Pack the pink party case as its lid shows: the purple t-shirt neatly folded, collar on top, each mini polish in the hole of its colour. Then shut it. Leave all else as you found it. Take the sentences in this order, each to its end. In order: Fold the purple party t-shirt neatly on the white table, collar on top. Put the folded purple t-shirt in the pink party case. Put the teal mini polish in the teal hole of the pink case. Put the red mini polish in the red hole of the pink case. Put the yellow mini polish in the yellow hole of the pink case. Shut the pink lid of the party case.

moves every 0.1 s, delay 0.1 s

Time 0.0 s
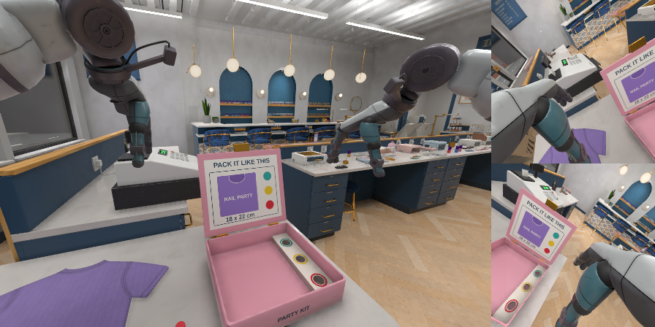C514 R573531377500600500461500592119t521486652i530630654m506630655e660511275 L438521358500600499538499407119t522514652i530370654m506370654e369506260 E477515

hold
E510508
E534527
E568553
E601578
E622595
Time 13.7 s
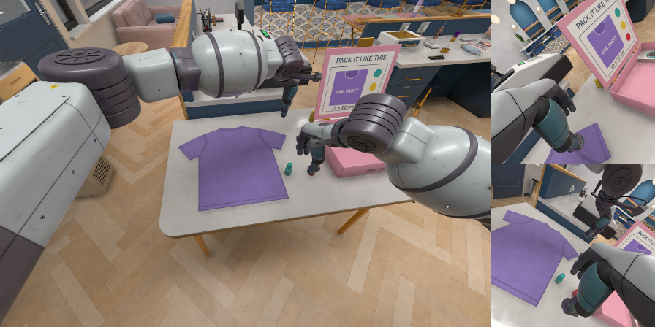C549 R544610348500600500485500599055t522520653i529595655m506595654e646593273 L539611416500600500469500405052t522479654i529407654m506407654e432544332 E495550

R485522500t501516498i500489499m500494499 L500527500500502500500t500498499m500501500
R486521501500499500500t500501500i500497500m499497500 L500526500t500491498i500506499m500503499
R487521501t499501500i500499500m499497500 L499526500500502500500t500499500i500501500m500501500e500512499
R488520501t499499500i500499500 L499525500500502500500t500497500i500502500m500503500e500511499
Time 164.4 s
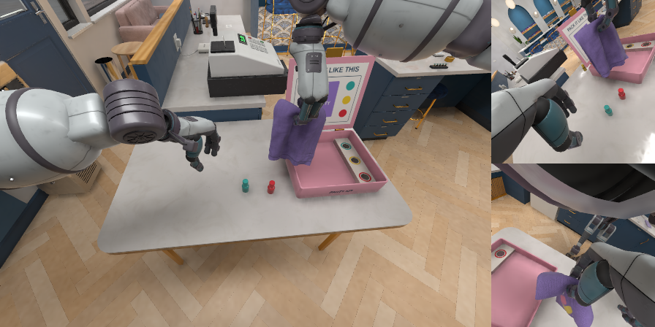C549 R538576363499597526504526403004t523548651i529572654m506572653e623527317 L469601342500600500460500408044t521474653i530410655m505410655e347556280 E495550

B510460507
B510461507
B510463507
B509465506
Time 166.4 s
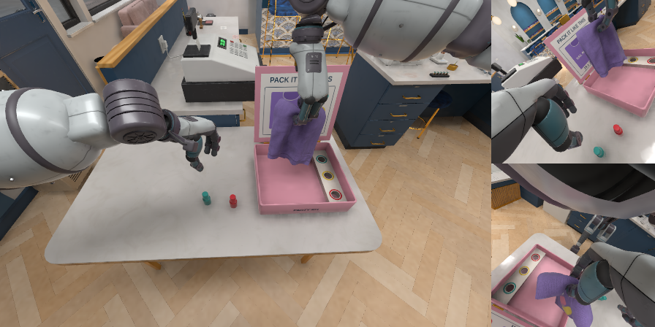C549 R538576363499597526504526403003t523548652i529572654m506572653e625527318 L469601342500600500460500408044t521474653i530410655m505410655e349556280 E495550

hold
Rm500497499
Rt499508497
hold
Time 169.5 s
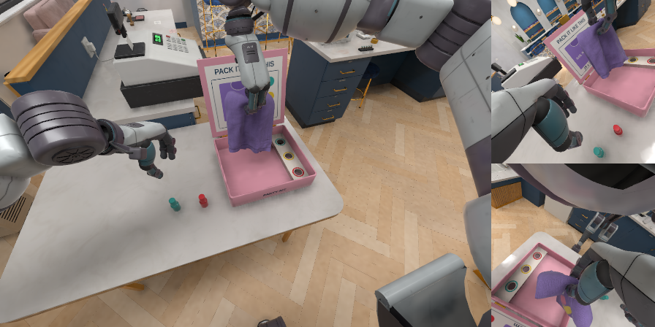C551 R502579371492596526530527408003t523548652i530572654m506571654e598529349 L442601331500600500485500401044t521474653i530410655m505410655e342556240 E480552

R500512507502498501500
R500512508502498500500
R499512509
R498513509502498501500
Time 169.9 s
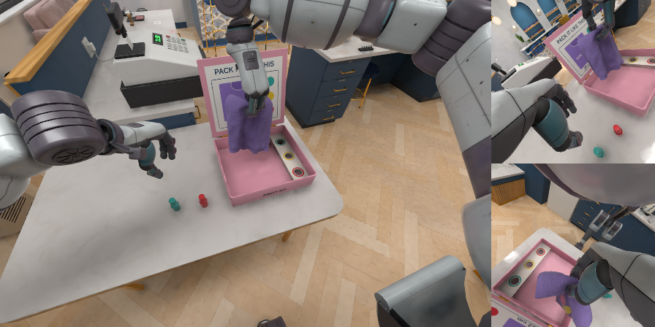C551 R502584375491596528531529410003t523548652i530572654m506571654e597531349 L442601331500600500485500401044t521474653i530410655m505410655e342556240 E480552

R498514510502498501500
R499513510502498501500e500502500
R499513510502498501500
R499512510503498501500
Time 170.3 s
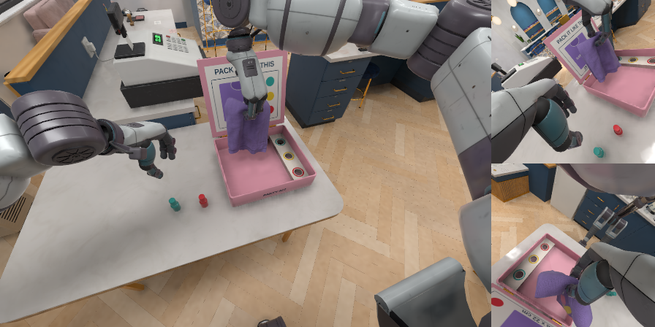C551 R501589379489595530533532411003t523548652i530572654m506571654e597533349 L442601331500600500485500401044t521474653i530410655m505410655e342556240 E480552

R498514511
R497512512503498501500
R497513513503498501500
R498512512503498501500
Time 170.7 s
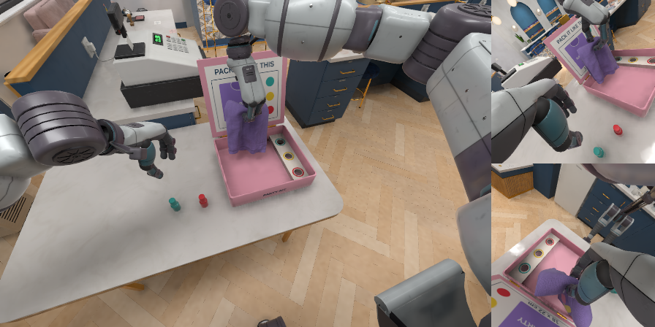C551 R500595384487594533535535413003t523548652i530572654m506571654e596535350 L442601331500600500485500401044t521474653i530410655m505410655e342556240 E480552

R498512512502498501500
R497511512503498501500
R497511513503498501500
R496511512503498501500e495501502
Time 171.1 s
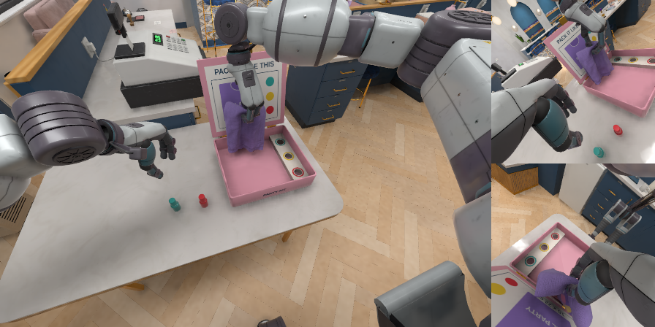C551 R499600389485592536537539416003t523548652i530572654m506571654e594538351 L442601331500600500485500401044t521474653i530410655m505410655e342556240 E480552

R496510512
R497508512502499501500
R498508511502499501500
R498509507502499501500
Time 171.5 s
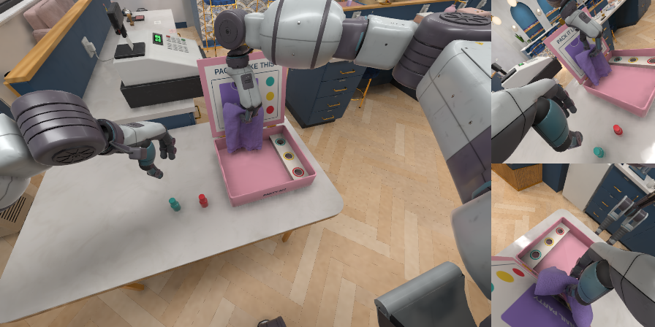C551 R498603394483591537538541417003t523548652i530572654m506571654e593538351 L442601331500600500485500401044t521474653i530410655m505410655e342556240 E480552

R499510503502500501500
R500511498
R501512495501501501500
R502512493501501501500
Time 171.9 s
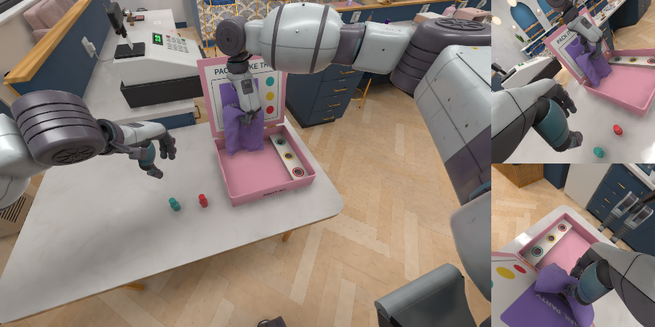C551 R497608394482590539537543418003t523548652i530572654m506571654e593541351 L442601331500600500485500401044t521474653i530410655m505410655e342556240 E480552

R502512492502501501500
R502511492502501500500
R502510492501501500500
R502509491501501501500e506500498
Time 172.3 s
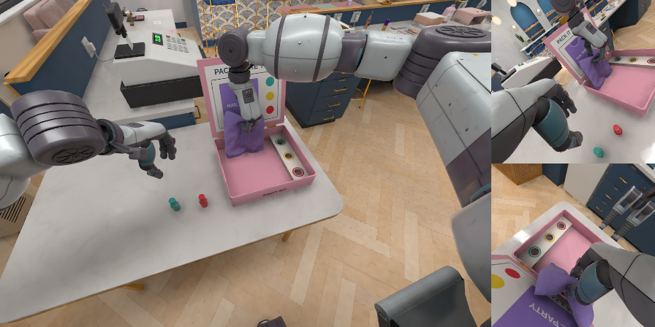C551 R498612391482589542536545418003t523548652i530571654m506571654e596543350 L442601331500600500485500401044t521474653i530410655m505410655e342556240 E480552

R503509490501501501500
R503508490501501501500
R503507491501501501500
R503506491501501500500
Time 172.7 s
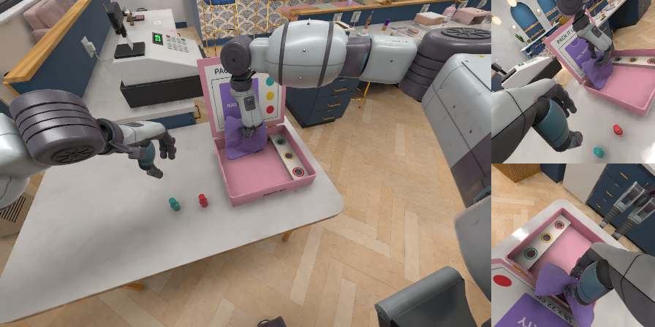C551 R499615387482588543534547418003t523548652i530571654m506571654e599543349 L442600331500600500485500401044t521474653i530410655m505410655e342555240 E480552

R503506491501501500500
R502506492
R502505493501500501500
R502503495
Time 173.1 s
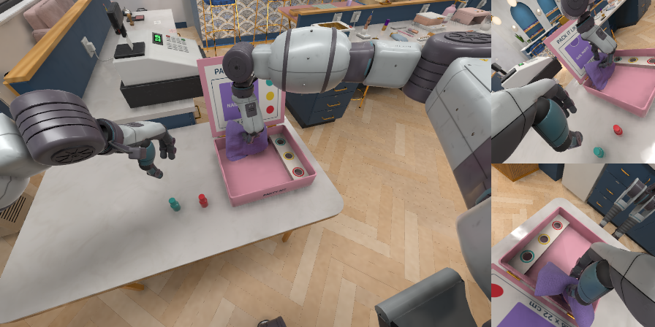C551 R500618384482588545533548419003t523548652i530571654m506571654e601544348 L442600331500600500485500401044t521474653i530410655m505410655e342555240 E480552

R501501498500500500500
R500500500
hold
hold
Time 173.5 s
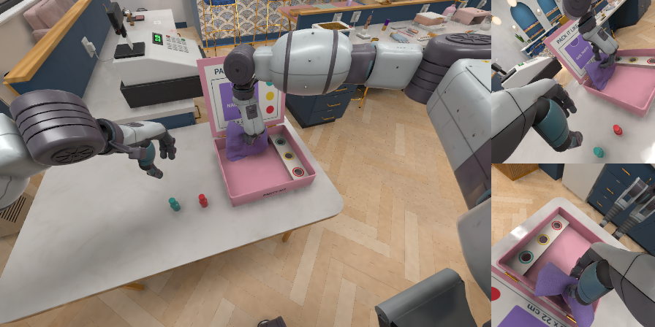C551 R501618383482588545533548419003t523548652i530571654m506571654e601545347 L442600331500600500485500401044t521474653i530410655m505410655e342555240 E480552

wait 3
R501501498501500500500
R501502495
R502504493501501500500
R502504493501501501500
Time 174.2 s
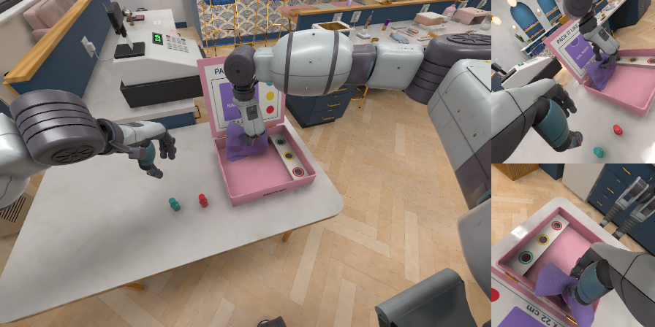C551 R501618382482587546533549419003t523548652i530571654m506571654e602545347 L442600331500600500485500401044t521474653i530410655m505410655e342555240 E480552

R503505492
R503505491501500501500
R503505491502501500500
R503506490
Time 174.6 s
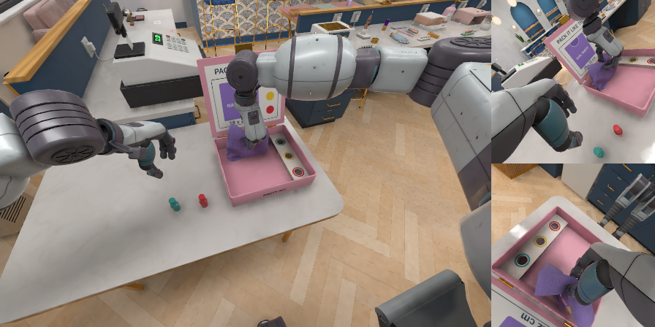C551 R502620379481586547531551420003t523548652i530571654m506571654e605546346 L442600331500600500485500401044t521474653i530410655m505410655e342555240 E480552

R503506490502501501500
R503506489
R503506489502500501500
R503506488e506499497
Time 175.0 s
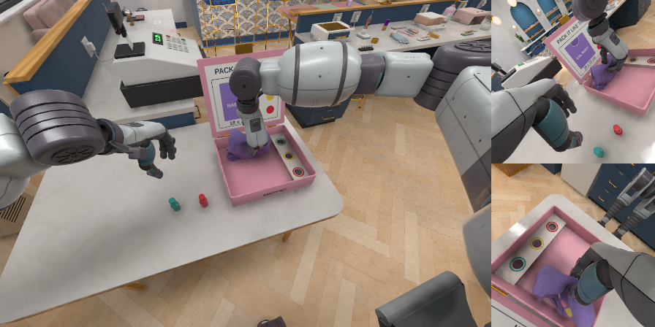C551 R503623374481584550530553421003t523548652i530571654m506571654e607547344 L442600331500600500485500401044t521474653i530410655m505410655e342555240 E480552

R504507488501501501500
R504506488502501501500
R504507488502501501500
R503505488502501501500
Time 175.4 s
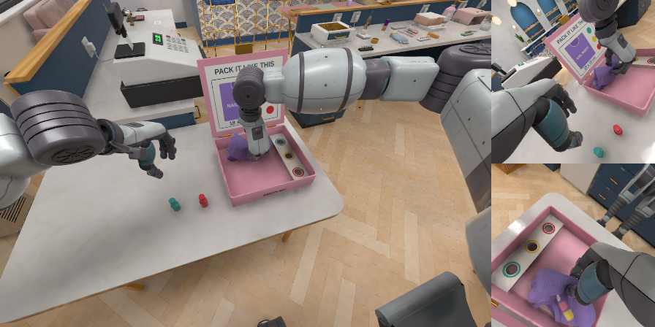C551 R505626370481583552529556422003t523548652i530571654m506571654e610548343 L442601331500600500485500401044t521474653i530410655m505410655e342556240 E480552

R504506488502501501500
R504506488
R504506489502501500500
R503505489502501501500
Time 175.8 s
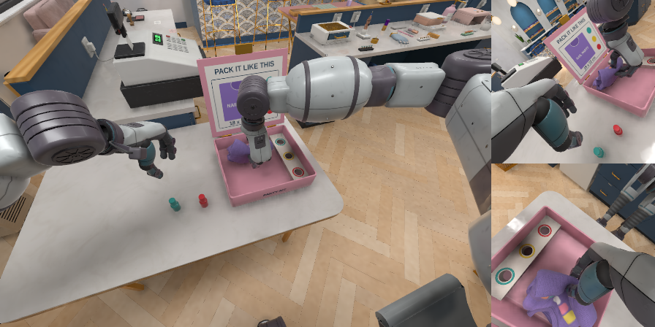C551 R506628366481582554527558423003t523548652i530571654m506571654e612549341 L442601331500600500485500401044t521474653i530410655m505410655e342556240 E480552

R503506489502501501500
R503505489502500501500
R503505489502501500500
R503504490
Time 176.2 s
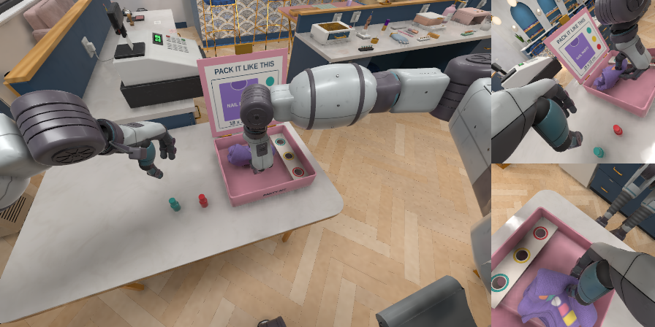C551 R507630361481579558525561425003t523548652i530571654m506571654e614551340 L442601331500600500485500401044t521474653i530410655m505410655e342556240 E480552

R503504491501501500500
R503504493502500501500
R502504493
R502503494
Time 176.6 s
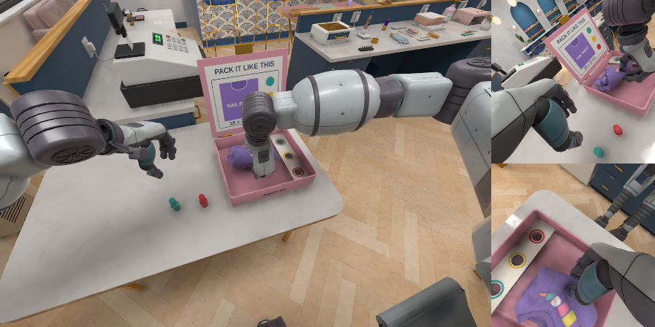C551 R509632358481578559525563426003t523548652i530571654m506571654e616552339 L442601331500600500485500401044t521474653i530410655m505410655e342556240 E480552

R501501496500501500500
Re501498500
hold
hold
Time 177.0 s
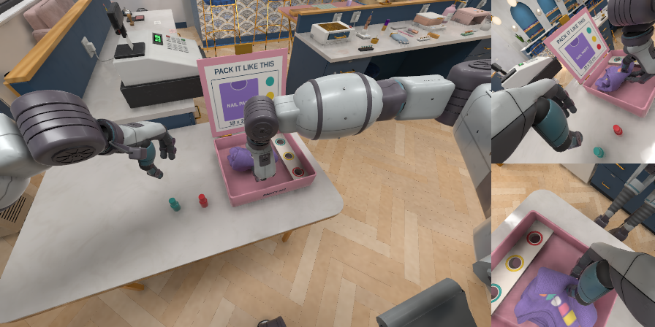C551 R509632357481578560524563426003t523548652i530571654m506571654e616552339 L442601331500600500485500401044t521474653i530410655m505410655e342555240 E480552

hold
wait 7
R501500497502500500500
R502499494503500501500
R502499493503500501500
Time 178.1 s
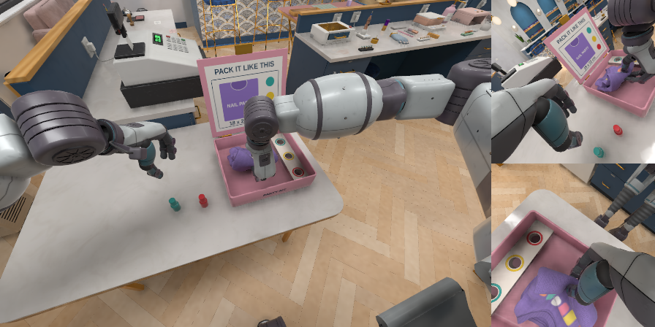C551 R509632356481577561524564427003t523548652i530571654m506571654e617552338 L442601331500600500485500401044t521474653i530410655m505410655e342556240 E480552

R502498495503500501500
R502499496
R501499498501500501500
Rt499505499i500495499m500499500
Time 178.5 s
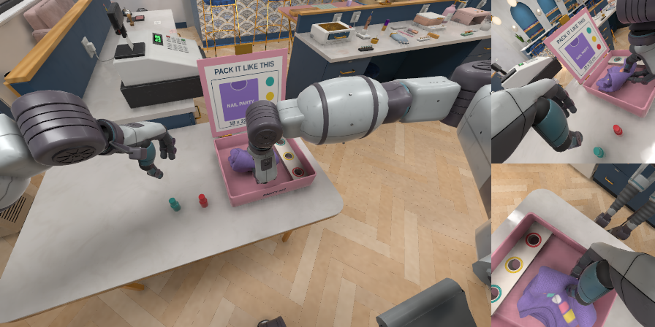C551 R510632354480575563523567429003t523548652i530571654m506571654e618552337 L442601331500600500485500401044t521474653i530410655m505410655e342556240 E480552

R500499500t499499500i501500500m500502500
Rt498493501i500504501m500505501
R500499500t498492501i500505501m500505501
R500499500t499493501i500505500m500504501
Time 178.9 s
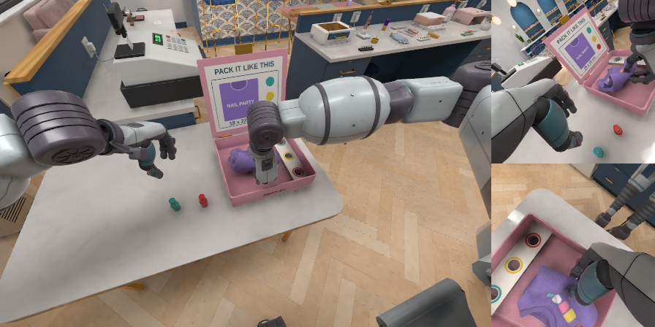C551 R510631354479574564523567429009t522544653i530573655m506574654e619552337 L442601331500600500485500401044t521474653i530410655m505410655e342556240 E480552

Rt500497500i500502500
hold
Rt500499500i500501500
Rt500498500i500502500m500502500
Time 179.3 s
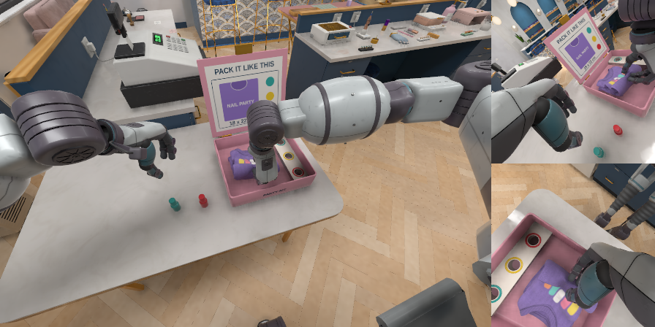C551 R510631354479574564523567429017t521539653i530577655m506577655e619552337 L442601331500600500485500401044t521474653i530410655m505410655e342556240 E480552

R500499500
hold
Rt500499500i500501500
Rt500497500i500503500m500503500
hold
R500499500t500497500
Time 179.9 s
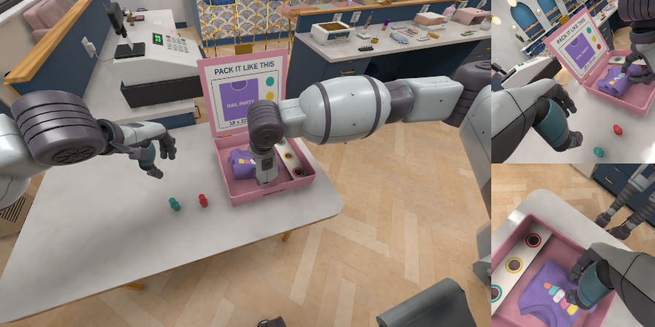C551 R510631354479574564523567429025t521535653i530581655m506581655e619552337 L442601331500600500485500401044t521474653i530410655m505410655e342556240 E480552

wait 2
Rt500499500i500501500m500501499
Rt500497500i500503500m500503499
R500499499t500499500i500501500m500501500
Rt500496500i500504500m500504500
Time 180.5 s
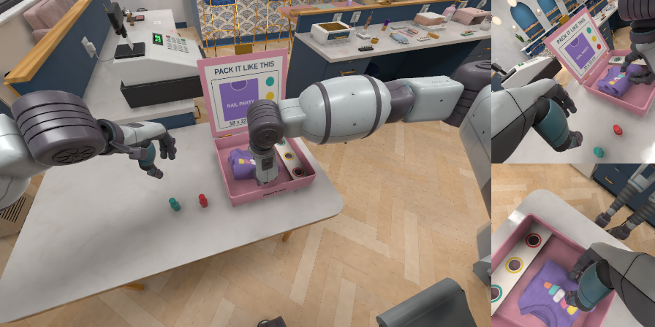C551 R510630354479574564523567429031t521532653i530583655m506584654e619552337 L442601331500600500485500401044t521474653i530410655m505410655e342556240 E480552

R501498499t501499500i500502500m500501500
R501498499499500499500t501495500i500505500m500504500
R501497497m500503500
R501497495498500499500t500497500
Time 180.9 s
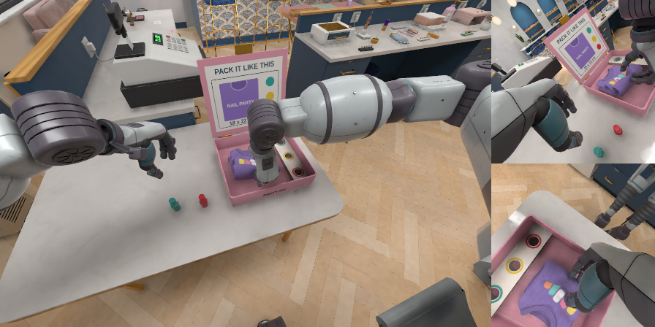C551 R510630354480575563523566429036t522530653i530587655m506586654e619551337 L442601331500600500485500401044t521474653i530410655m505410655e342556240 E480552

R502496492497500499500
R503495490496500499500
R504495489496500499500
R504495490497500499500
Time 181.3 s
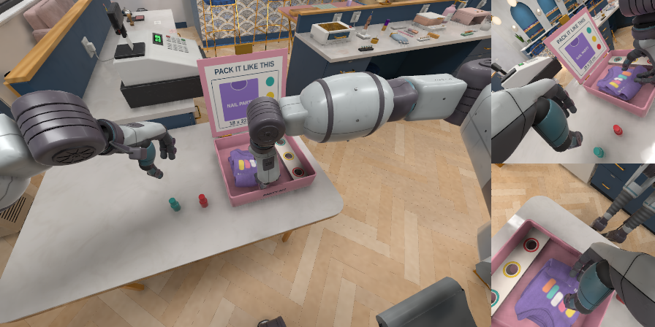C551 R511628350481578560524563426040t522528653i530588655m506588654e619551337 L442601331500600500485500401044t521474653i530410655m505410655e342556240 E480552

R503495492497500499500i500499500e499493501
R501494495496501499500e498493502
R500494497496503499500t500501500m500499500
R500493499495505499500t500504500i500498500
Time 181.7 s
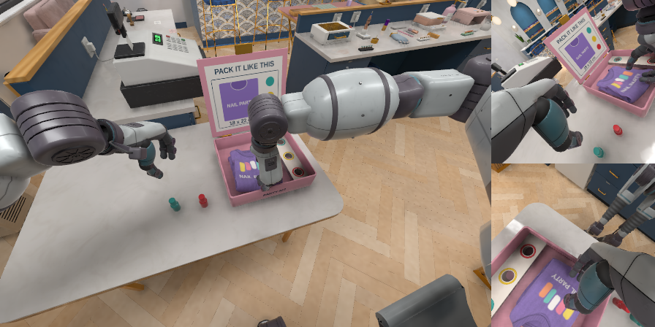C551 R512626347483581556524558422040t522528653i530588655m506588654e619548337 L442601331500600500485500401044t521474653i530410655m505410655e342556240 E480552

R500493501494507499500t500501500
R501493502494508500500t500502500i500498500
R501493502494508500500t500505499i500495499m500498499
R502492502494508500500t500499500i500499500m500500501
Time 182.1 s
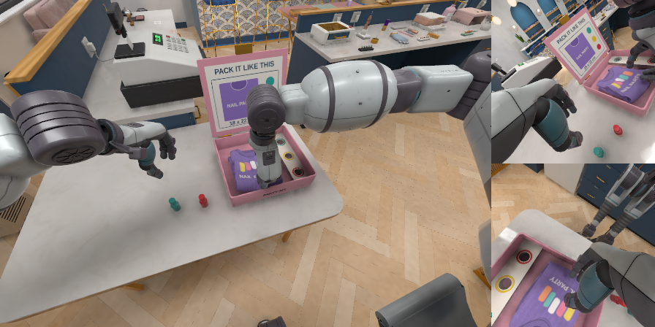C551 R513623347488585551517552417036t522530653i530586655m506587654e619548337 L442601331500600500485500401044t521474653i530410655m505410655e342556240 E480552

R502492503493508499500t500503500i500497500m500499500
R502492503493508499500t500499500i500501500
R502491503494508500500t500499500
R503491503494508500500t500502500i500498500m500498500
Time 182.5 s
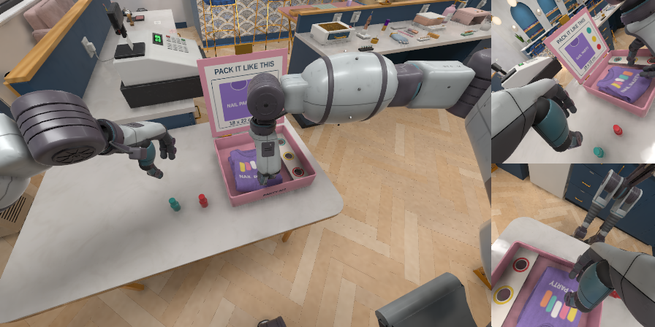C551 R514620347494590544507544411032t522532653i530583654m506586654e619546338 L442601331500600500485500401044t521474653i530410655m505410655e342556240 E480552

R504491503494508500500t500500501i500499500m500499500
R504490504494509499500t500499500i500501500
R505490504494509499500t500503500i500498500m500498500
R505490505494508499500t500502500i500499500m500499500
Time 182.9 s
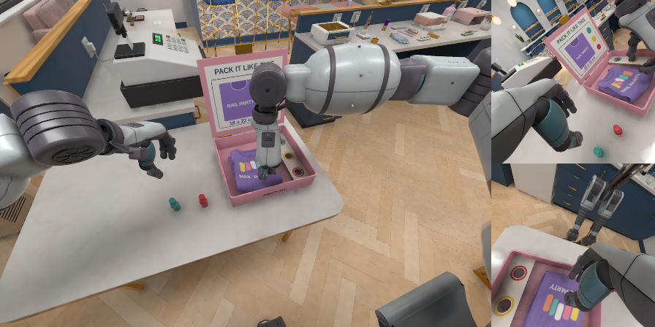C551 R516616349500593536495536407032t522532653i530583654m506585654e620546337 L442601331500600500485500401044t521474653i530410655m505410655e342556240 E480552

R505490505494508500500t500503500i500497500m500496500
R505489505494508500500t500503500m500499500
R505489505494508500500t499500500i500499500
R503493503t499500500m500499500
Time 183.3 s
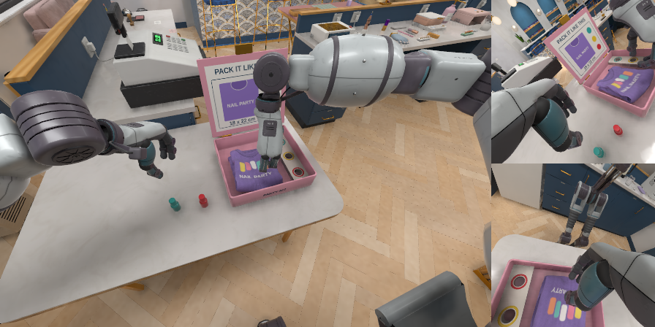C551 R518612350504596528486528405026t522535653i530581654m506582654e622545336 L442601331500600500485500401044t521474653i530410655m505410655e342556240 E480552

Rt500504499i500497499m500498499
R500500500t500501500i499500500m500499500
Rt500502500i500499500
Rt500498501i500502501m500499501
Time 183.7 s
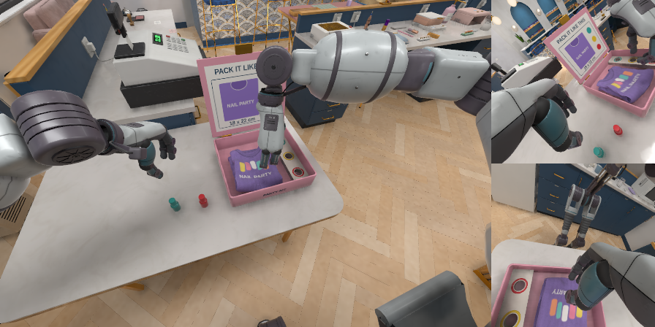C551 R518611350504596526483526405023t521537653i530580654m506582654e622544336 L442601331500600500485500401044t521474653i530410655m505410655e342556240 E480552

R502499501499502500500m500499500 L500501500
R506498503498505501500e505496496 L500502499
R509496505498508501500 L500504499
R512495506498509501500 L500505498
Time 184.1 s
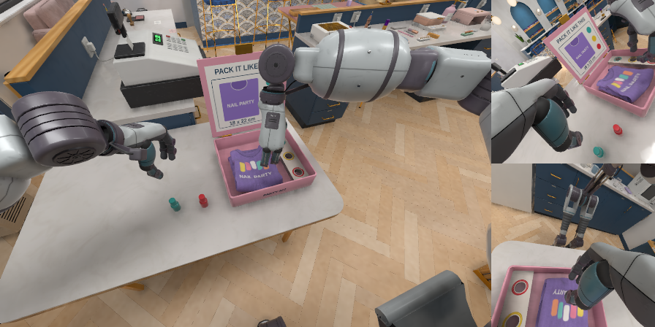C551 R520610351505597524477524406025t521535654i530581655m506581654e624543334 L442601331500600500485500401044t521474653i530410655m505410655e342556240 E480552

R513494506498511502500 L500506498
R514494507498511502500 L499505498500499500500
R515494508497512502500 L499506498
R516494508497513503500 L499506498
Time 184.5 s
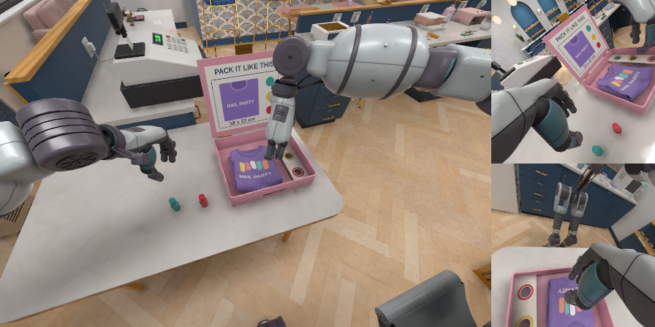C551 R526607354506598520462521410025t521535654i530581655m506581654e630543329 L441604330500600500486500401044t521474653i530410655m505410655e342557239 E480552

R517493509497514503500 L500507498
R518493509497514503500 L500507498
R519493509497514502500 L500508498t501499500i500501500m500501500
R519494509497515502500 L499508498500499500500
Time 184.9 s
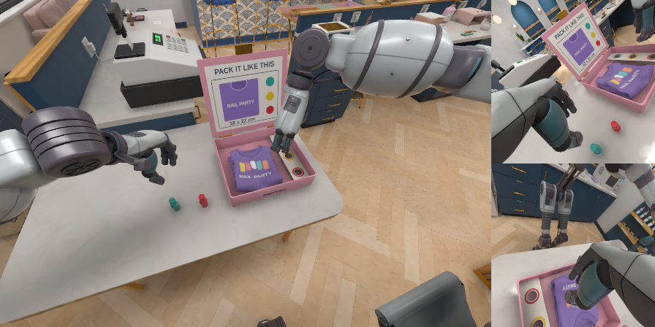C551 R533605357506599514444515418025t521535654i530581655m506581654e638542323 L441607329500600500486500401044t521474653i530410655m505410655e342559238 E480552

R520493510497516503500 L499508497
R521494510496517503500e517494481 L499508497
R522495510496517503500 L499508497
R522495510496517503500 L499508498
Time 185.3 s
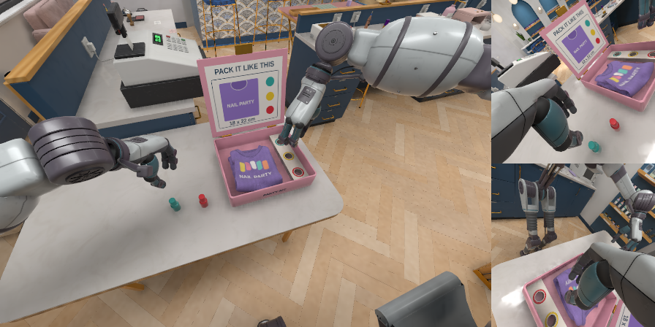C551 R541602361504600508426508433025t521535654i530581655m506581654e645541315 L441610328500600500487500401042t522474653i530411655m505411655e342560236 E480552

R523496510496517503500 L499509498500499500500m500501500
R523497510496517503500 L499509498t500496500i500503500m500502500
R524499510497518503500 L499509497t500500501i500501500m500501500
R524499509498518502500 L499509497t500500501
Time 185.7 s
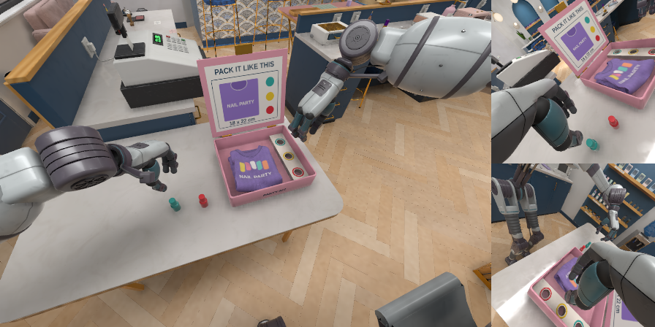C551 R550601365501600501412502453025t521535654i530581655m506581654e652540306 L441614327500600500488500401039t522472653i530412655m505412655e342562235 E480552

R524499508499518501500 L499509497t499500500i499500500
R523500508500518501500 L499509497500499500500
R524500509500519501500 L499509497t500499500
R524500509500519500500 L499509498
